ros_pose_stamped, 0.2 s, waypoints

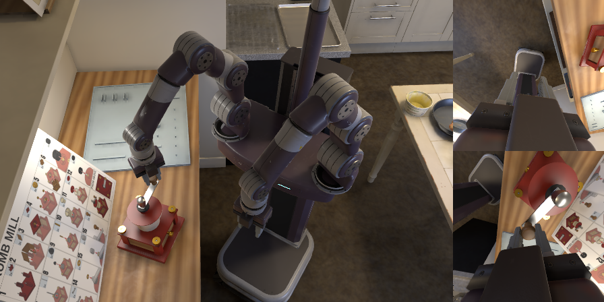R 360 -296 244, -8 -2 -100, 89 -45 -6, 28. L 347 59 255, 0 0 -100, 0 -100 0, 46. Base. Camera 847 290 1292, -53 -33 -78, -54 84 0
right_pose: {position: {x: 0.3597, y: -0.2961, z: 0.2443}, orientation: {x: -0.851, y: -0.524, z: 0.042, w: 0.011}}
right_gripper: {position: 0.0280}
left_pose: {position: {x: 0.3467, y: 0.0589, z: 0.2550}, orientation: {x: 1.000, y: -0.001, z: -0.001, w: 0.001}}
left_gripper: {position: 0.0458}
base: {forward: 0.0000, left: 0.0000, turn_left: 0.000}

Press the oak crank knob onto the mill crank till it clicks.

right_pose: {position: {x: 0.3588, y: -0.2958, z: 0.2445}, orientation: {x: -0.850, y: -0.524, z: 0.043, w: 0.013}}
right_gripper: {position: 0.0000}
left_pose: {position: {x: 0.3470, y: 0.0588, z: 0.2555}, orientation: {x: 1.000, y: -0.007, z: -0.001, w: 0.001}}
base: {forward: 0.0001, left: 0.0000, turn_left: 0.000}
